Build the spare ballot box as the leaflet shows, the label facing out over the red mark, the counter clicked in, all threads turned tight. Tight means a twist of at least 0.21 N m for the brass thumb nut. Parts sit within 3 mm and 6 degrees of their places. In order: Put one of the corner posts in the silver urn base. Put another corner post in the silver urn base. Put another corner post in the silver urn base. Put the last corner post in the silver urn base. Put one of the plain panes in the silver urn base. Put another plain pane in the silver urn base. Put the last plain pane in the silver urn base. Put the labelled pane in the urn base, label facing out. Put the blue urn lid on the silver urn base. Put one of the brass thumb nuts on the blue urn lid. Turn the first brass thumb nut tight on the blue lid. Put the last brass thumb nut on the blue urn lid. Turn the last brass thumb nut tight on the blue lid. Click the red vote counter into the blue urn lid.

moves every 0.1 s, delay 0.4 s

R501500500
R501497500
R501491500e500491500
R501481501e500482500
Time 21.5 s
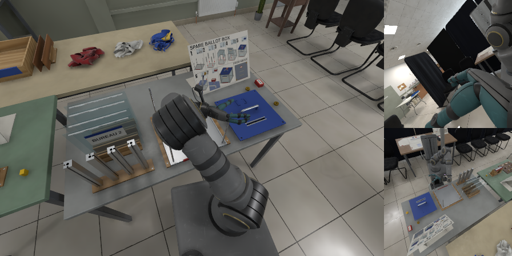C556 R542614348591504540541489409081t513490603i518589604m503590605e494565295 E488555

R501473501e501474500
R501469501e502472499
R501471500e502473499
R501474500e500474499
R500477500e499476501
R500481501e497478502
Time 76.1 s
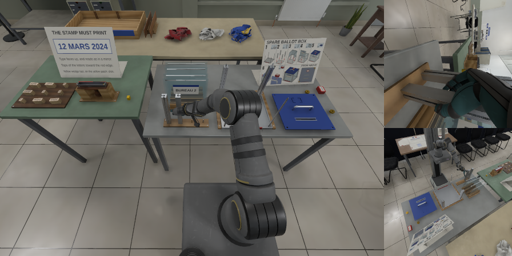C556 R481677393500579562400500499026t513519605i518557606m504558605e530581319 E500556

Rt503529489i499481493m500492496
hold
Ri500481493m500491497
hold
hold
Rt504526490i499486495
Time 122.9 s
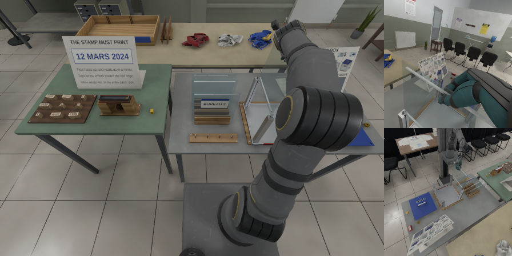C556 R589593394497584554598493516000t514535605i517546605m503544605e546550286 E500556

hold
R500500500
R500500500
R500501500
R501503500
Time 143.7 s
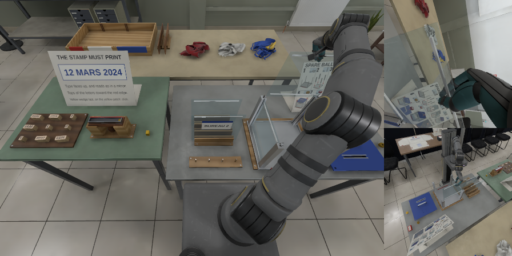C556 R622593393549587508497493600000t513533604i519544605m504545605e567562294 E500556

hold
hold
hold
R500500500
R499500500
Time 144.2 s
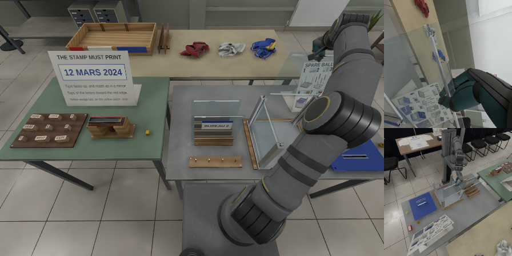C556 R622593393549587508497493600000t513533604i519544605m504545605e567562294 E500556

R499501501
hold
R499500501
R499500500
R499500500
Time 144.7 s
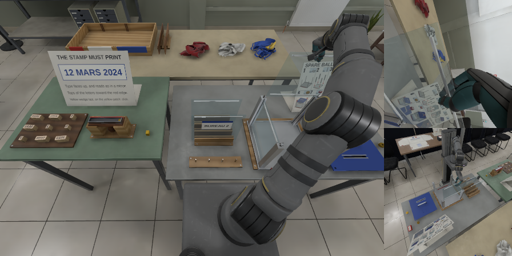C556 R622593393549587508497493600000t513533604i519544605m504545605e567562294 E500556

R499501500
R500502500
R502503500
R504502500
R504502500
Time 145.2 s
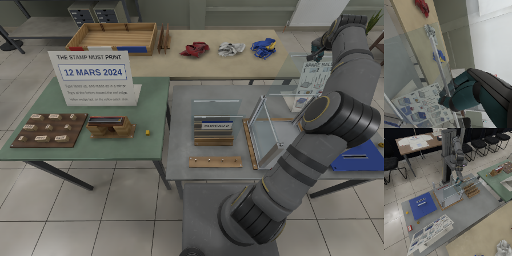C556 R621594394549587508497493600000t513533604i519544605m504545605e567562294 E500556

R502501500
R500502500
R499503500
R499504500
R498503499
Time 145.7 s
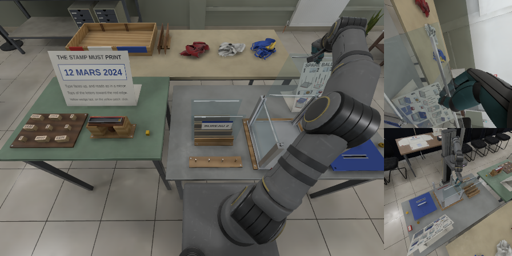C556 R623595394549587508497493600000t513533604i519544605m504545605e568562294 E500556

hold
hold
hold
hold
R497506500500499499500
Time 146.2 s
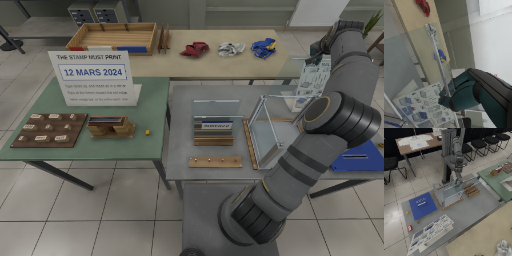C556 R622597394549587508497493600000t513533604i519544605m504545605e568562294 E500556

R495513499500499498500
R494525499501500497500
R496533499
R497543500
R499550500
R499553500
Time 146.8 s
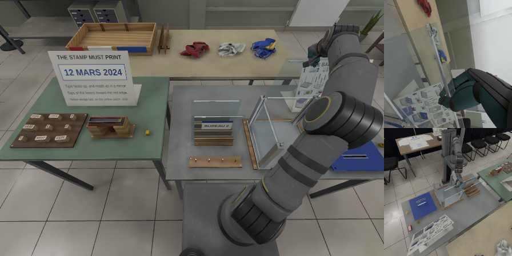C556 R621600394550586508496493600000t513533604i519544605m504545605e567561293 E500556

R500554499
R500553500
R500553500
R499551500
R499547500
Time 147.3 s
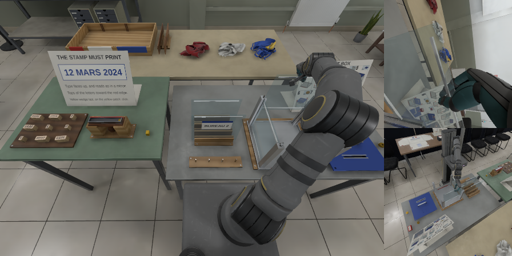C556 R621620394552585509497492600000t513533604i519544605m504545605e567562294 E500556

R500537500
R500527500
R500518500
R499513499
R499511500
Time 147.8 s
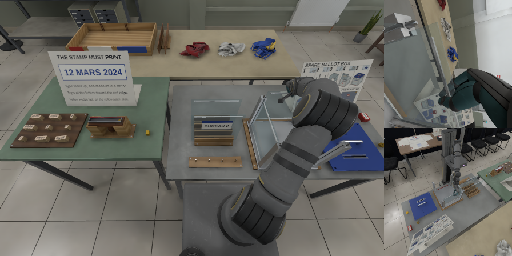C556 R621643394551585508497492600000t513533604i519544605m504545605e567567301 E500556

R500509500
R500506500
hold
hold
hold
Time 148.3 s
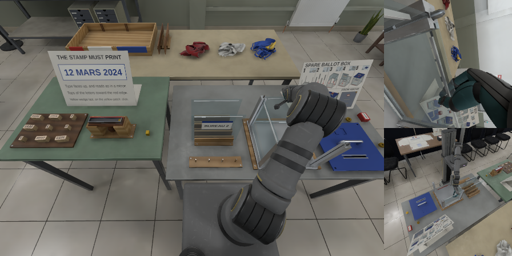C556 R621651393552585509497492600000t513533604i519544605m504545605e567571305 E500556

R500501500t502513495i498492496m500495497
Rt501505499i499497499m500498499
Rt500499500i500501500m500501500
Rt500499500i501501500m500501500
Rt500498500i501502500m500502500
Rt500498500i501502500m500503500
Rt500495500i500507500m500506500
Rt500492500i499510500m500509500
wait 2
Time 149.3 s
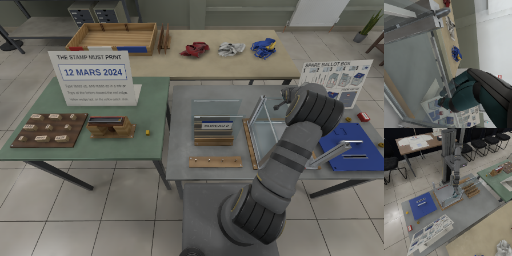C556 R621652394552585509497492600003t513530605i519546605m504546605e567572306 E500556

hold
hold
hold
hold
R498489500t500499500i500501500m499501500
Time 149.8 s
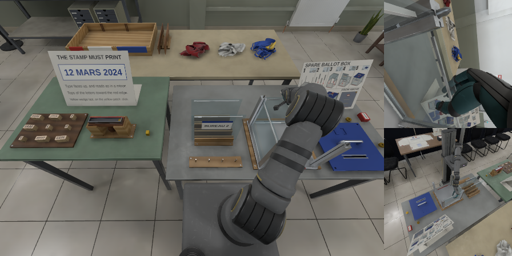C556 R621653394552585509497492600021t513523605i518556605m504556605e567572306 E500556

R496476500
R492460499499500500500
R489451499m500501500
R483446498499500502500
R476447498500499505500
R464461497500499511500
R454477497500499516500
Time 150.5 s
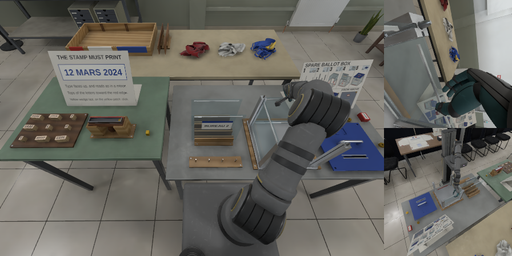C556 R619644393552585508497492600023t513522605i518557605m503557605e566568303 E500556

R447492497499499520500
R446497498499499522500
R446499498499498523500e506496489
R447500498499498523500e507497490
R446500498499498523500e506498492
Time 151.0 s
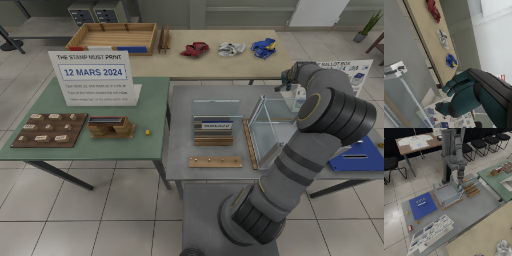C556 R604626392540591509497492600023t513521605i518557605m503558606e563559294 E500556

R446500498499499523500e504499494
R446500499499499522500e505500495
R447501498499499522500e506501496
R447501498500499522500e507502497
R447501498500499523500e508503498
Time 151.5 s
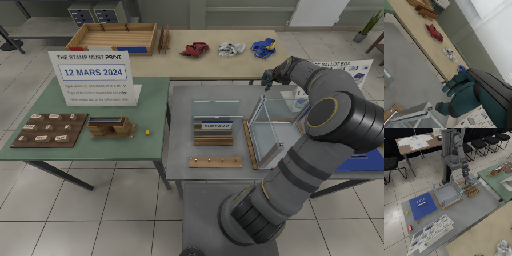C556 R579626391507599508497493600024t513521605i518557605m503558606e564557289 E500556

R446501498500498523500
R447503499499498522500
R449512499499498520500
R453523500500499517500
R463537500500499512500
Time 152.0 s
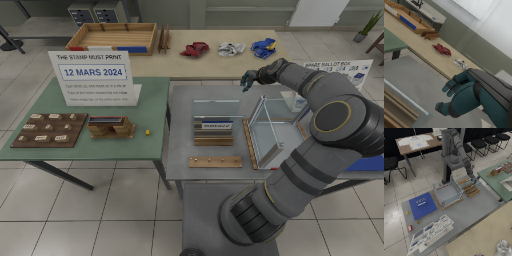C556 R555626390474596507498493600024t513521605i518557605m503558606e566557287 E500556

R474546501
R485546501
R490540501
R494531501
R496524501
